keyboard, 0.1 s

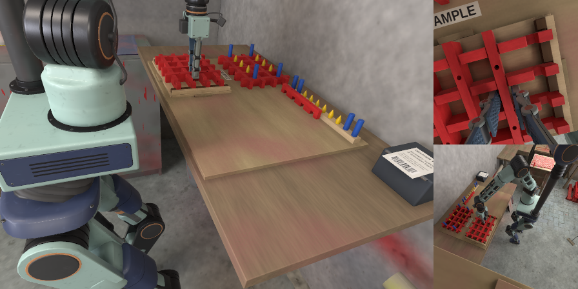R -44 356 900, 1 100 -1, 37 -1 -93, 22. Base. Camera 1273, 6 59 80, 100 -10 0

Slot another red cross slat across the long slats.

> r2
